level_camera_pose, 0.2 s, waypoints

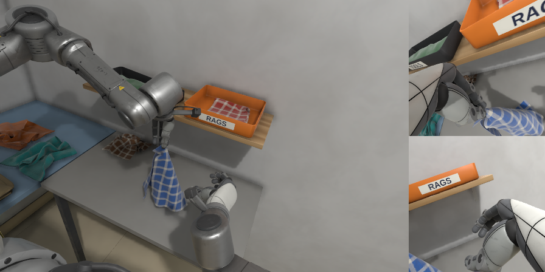R 69 490 466, -40 55 74, 81 -16 56, 44, tips 14 21 134, 25 81 135, 7 81 135, -12 81 131. L -70 440 577, -3 100 -7, 13 -6 -99, 0, tips 17 -40 135, 24 -54 136, 7 -55 136, -12 -52 131. Base. Camera 752, 7 57 82, 99 -13 0
R517622367460555574581484556044t500500500i500500500m500500500r500500500 L483610394497600493513494401000t500500500i500500500m500500500r500500500 B500500500

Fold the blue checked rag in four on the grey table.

R514623368461550577584486552044 L480603395496600492520493402001t503476490i497514494m499507496
